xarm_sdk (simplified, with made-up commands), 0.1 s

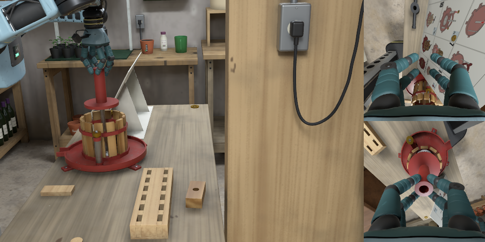R 359 7 311, 1 1 -100, -74 67 0, 9, tips 19 -13 130, 19 13 131, -19 12 131, -19 -15 131. L 362 339 230, 0 0 -100, 100 -1 0, 21, tips 18 19 131, 19 -18 131, -19 -19 131, -19 19 131. Base. Camera 387 -1365 596, 16 93 -33, 98 -18 -3
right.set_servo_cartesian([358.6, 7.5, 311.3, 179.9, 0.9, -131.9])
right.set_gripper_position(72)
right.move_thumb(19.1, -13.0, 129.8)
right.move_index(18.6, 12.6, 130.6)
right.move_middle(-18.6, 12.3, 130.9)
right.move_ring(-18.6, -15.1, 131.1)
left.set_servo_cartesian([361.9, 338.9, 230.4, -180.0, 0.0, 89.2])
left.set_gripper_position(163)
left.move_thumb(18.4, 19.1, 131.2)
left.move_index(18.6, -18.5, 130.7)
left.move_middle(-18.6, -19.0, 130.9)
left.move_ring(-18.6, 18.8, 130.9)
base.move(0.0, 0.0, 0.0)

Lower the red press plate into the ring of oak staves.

right.set_servo_cartesian([357.8, 8.4, 306.7, 180.2, 1.2, -131.9])
right.set_gripper_position(0)
right.move_thumb(18.3, -4.1, 126.1)
right.move_index(18.6, -4.4, 122.7)
right.move_middle(-18.6, -5.8, 122.1)
right.move_ring(-18.6, 4.9, 122.1)
left.set_servo_cartesian([361.7, 339.1, 230.5, -180.0, -0.1, 89.2])
left.set_gripper_position(166)
left.move_thumb(18.4, 19.2, 131.2)
left.move_index(18.6, -18.8, 130.8)
left.move_middle(-18.6, -19.3, 130.9)
left.move_ring(-18.6, 19.6, 131.0)
base.move(0.2, 0.2, 0.0)
